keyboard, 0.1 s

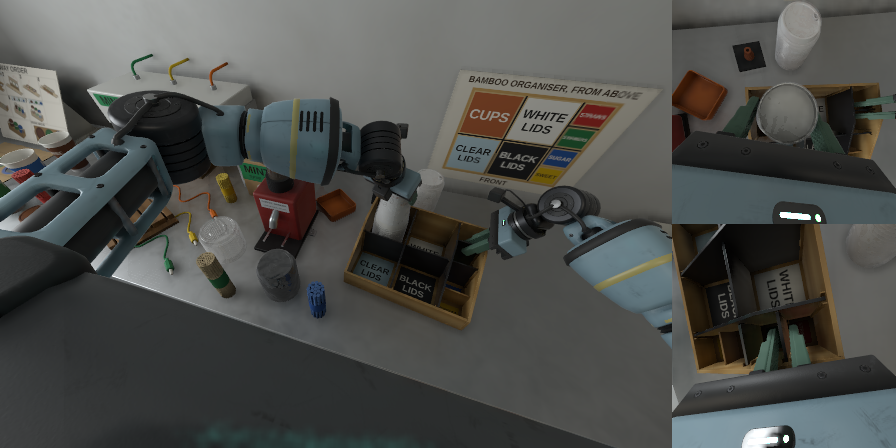R 329 501 364, -45 87 20, 41 0 91, 16. L 148 399 448, 37 82 43, 77 0 -64, 68. Base. Head 17 49. Camera 593, 0 75 66, 100 0 0

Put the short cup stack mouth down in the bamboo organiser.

L> f2 x4
